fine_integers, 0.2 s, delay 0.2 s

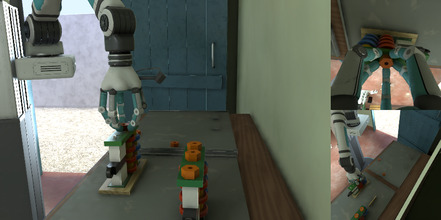R 296 -566 154, 0 0 -100, -94 -33 0, 30, tips 0 -26 147, 24 -7 146, 13 18 147, -12 18 146, -20 -7 145. Base. Camera 213 -1340 358, 24 95 -22, 97 -25 -3
29571,-56559,15379,25605,-18143,-56,3050,0,-2590,14702,2354,-676,14633,1326,1831,14697,-1180,1767,14562,-2037,-739,14503,0,0,0

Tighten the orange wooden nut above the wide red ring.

29537,-56600,15378,30848,-6166,1,3446,0,-2585,14706,2366,-678,14629,1526,2031,14697,-1380,1967,14562,-2151,-741,14605,-4,22,0
